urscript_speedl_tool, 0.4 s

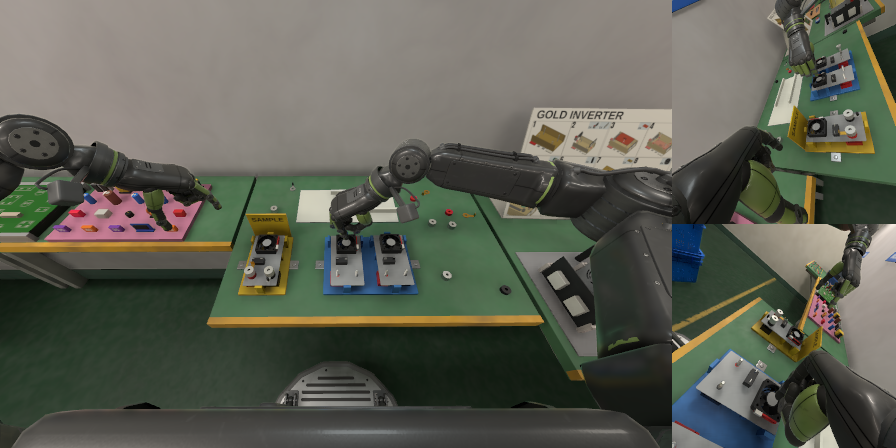R 27 426 322, 0 100 0, -100 0 -1, 0, tips 21 44 81, 17 49 125, 6 44 74, -10 40 66, -22 39 60. L -303 351 319, 0 100 0, -81 0 -58, 59, tips 15 4 124, 15 -97 125, 7 -44 74, -10 -40 66, -21 -39 59. Base. Head 0 50. Camera 498, 0 77 64, 100 0 0

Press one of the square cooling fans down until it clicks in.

speedl(in_tool([0.000, 0.000, 0.017, 0.00, 0.00, 0.00]), a=5) # right
rq_move(255) # right
set_thumb([0.000, 0.000, 0.000]) # right
set_index([0.000, 0.000, 0.000]) # right
set_middle([0.000, 0.000, 0.000]) # right
set_ring([0.000, 0.000, 0.000]) # right
set_little([0.000, 0.000, 0.000]) # right
speedl(in_tool([0.000, 0.000, 0.000, 0.00, 0.00, 0.00]), a=5) # left
rq_move(97) # left
set_thumb([0.000, 0.000, 0.000]) # left
set_index([0.000, 0.000, 0.000]) # left
set_middle([0.000, 0.000, 0.000]) # left
set_ring([0.000, 0.000, 0.000]) # left
set_little([0.000, 0.000, 0.000]) # left
set_base([0.000, 0.000, 0.000])
set_head([0.00, 0.00])
